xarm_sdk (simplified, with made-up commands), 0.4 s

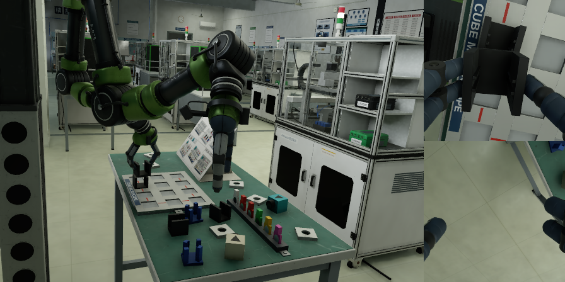R 288 -619 303, 0 0 -100, 46 89 0, 90, tips 0 -54 146, 12 53 147, -12 53 147. L 274 51 107, -3 21 -98, 99 15 1, 47, tips 0 32 145, 12 -32 147, -12 -32 147. Base. Camera 16 -1213 530, 38 89 -24, 93 -37 7
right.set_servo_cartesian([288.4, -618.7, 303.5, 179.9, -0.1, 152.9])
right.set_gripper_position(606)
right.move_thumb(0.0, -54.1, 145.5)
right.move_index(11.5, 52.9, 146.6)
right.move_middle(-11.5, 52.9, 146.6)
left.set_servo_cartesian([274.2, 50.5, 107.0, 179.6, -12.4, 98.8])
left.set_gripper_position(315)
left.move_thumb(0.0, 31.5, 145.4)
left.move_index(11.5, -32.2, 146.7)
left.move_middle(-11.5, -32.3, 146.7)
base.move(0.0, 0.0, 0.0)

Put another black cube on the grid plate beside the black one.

right.set_servo_cartesian([288.5, -619.1, 303.1, 179.8, -0.1, 152.9])
right.set_gripper_position(607)
right.move_thumb(0.0, -54.5, 145.4)
right.move_index(11.5, 53.2, 146.6)
right.move_middle(-11.5, 53.2, 146.6)
left.set_servo_cartesian([275.4, -2.7, 61.7, 179.8, -12.0, 90.6])
left.set_gripper_position(217)
left.move_thumb(0.0, 18.3, 142.5)
left.move_index(11.5, -21.2, 144.7)
left.move_middle(-11.5, -21.4, 144.7)
base.move(-0.2, -0.1, 0.0)
